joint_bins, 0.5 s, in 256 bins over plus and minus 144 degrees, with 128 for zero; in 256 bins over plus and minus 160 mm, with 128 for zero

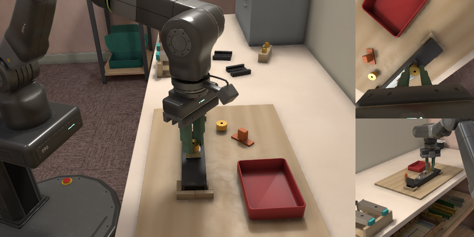R joints 8 50 52 0 78 12, 686 -150 72, 0 0 -100, -33 -94 0, 24. Torso joints 344. Camera 889 -666 482, -35 77 -53, 92 38 -6

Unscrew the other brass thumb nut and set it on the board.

128 128 128 128 128 98 42 128
